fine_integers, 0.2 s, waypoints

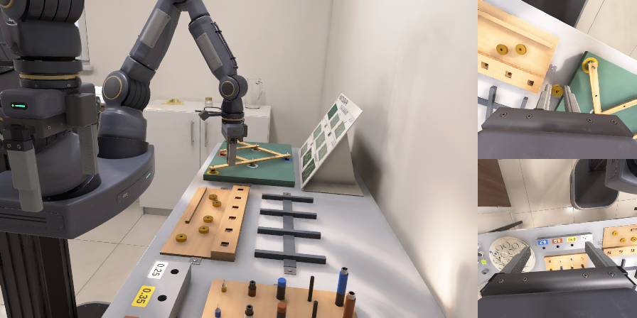R 268 -421 255, 0 0 -100, 0 100 0, 110. L 388 203 91, 0 0 -100, -34 94 0, 24. Base. Camera 543 -799 430, -12 94 -31, 99 14 4
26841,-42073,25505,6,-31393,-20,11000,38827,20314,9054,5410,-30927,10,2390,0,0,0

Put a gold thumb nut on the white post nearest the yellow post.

26841,-42095,25503,5,-31401,-4,11000,40129,24162,9006,7711,-30509,-1,48,13,-21,0
